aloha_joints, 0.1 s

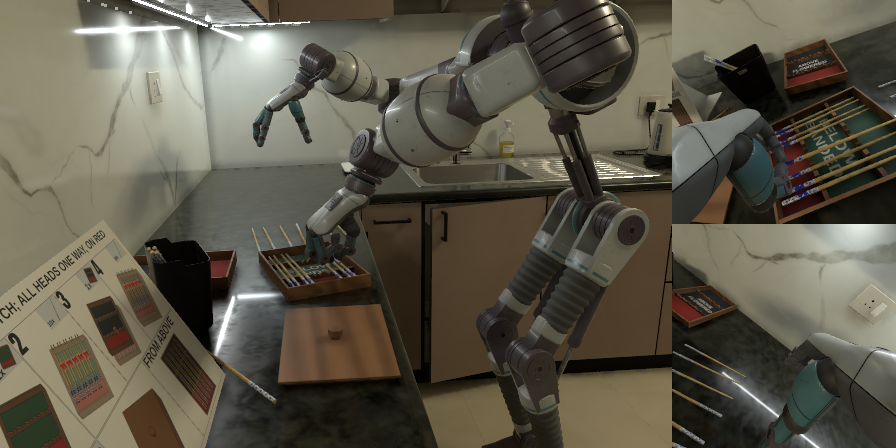R joints 74 65 -40 121 -124 82 -135, 677 -332 1067, 0 0 -100, 100 0 0, 119, tips 21 -14 152, 30 130 154, 6 130 154. L joints 123 59 -125 122 49 -56 96, 628 232 870, -14 -17 -98, -96 -23 18, 0, tips 24 -48 133, 28 -68 136, 9 -55 81. Torso joints 471. Base. Camera 814 1361 1284, -16 -95 -28, -98 18 -4
[2.150, 1.021, -2.177, 2.124, 0.858, -0.977, 1.677, 0.00, 0.024, -0.048, 0.133, 0.028, -0.068, 0.136, 0.009, -0.055, 0.081, 1.290, 1.142, -0.701, 2.110, -2.165, 1.434, -2.363, 1.00, 0.021, -0.014, 0.152, 0.030, 0.130, 0.154, 0.006, 0.130, 0.154, 0.471, 0.000, 0.000, 0.000]

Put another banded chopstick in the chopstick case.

[2.147, 1.021, -2.177, 2.121, 0.859, -0.976, 1.676, 0.00, 0.024, -0.050, 0.132, 0.028, -0.064, 0.134, 0.009, -0.055, 0.080, 1.289, 1.142, -0.702, 2.109, -2.165, 1.433, -2.363, 1.00, 0.021, -0.014, 0.152, 0.030, 0.130, 0.154, 0.006, 0.130, 0.155, 0.471, 0.000, 0.000, 0.000]
